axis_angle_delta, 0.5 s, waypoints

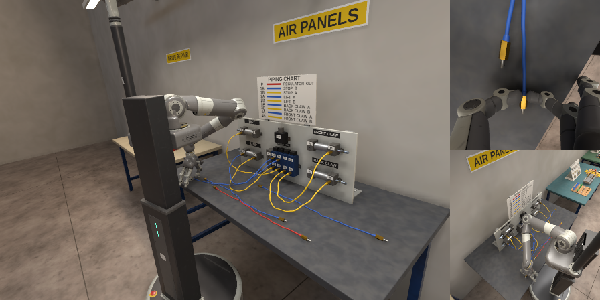R 291 197 9, 0 0 -100, -100 -3 0, 5, tips 0 -17 158, 30 106 171, 0 12 160, -30 102 173. Base. Camera -700 -995 701, 71 63 -31, 64 -77 -10

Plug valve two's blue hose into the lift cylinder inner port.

position: 0.1 0.0 1.8; rotation: 0.27 -0.90 0.34 0.1; gripper: 0.0; thumb: 0.0 1.8 -1.1; index: 0.0 -0.6 0.4; middle: 0.0 -2.8 -2.0; ring: 0.0 -0.4 0.2
